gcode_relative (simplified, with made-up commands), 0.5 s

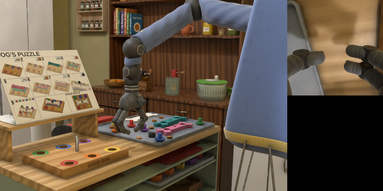R 681 -63 942, 0 0 -100, 25 97 0, 32, tips 0 -28 158, 15 27 160, -15 27 160. Base. Camera -244 1116 1338, 58 -80 -15, -81 -59 1

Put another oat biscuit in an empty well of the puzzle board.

G91 G1 X69.8 Y-91.2 Z3.5 A0.0 B0.0 C0.0 S32.5
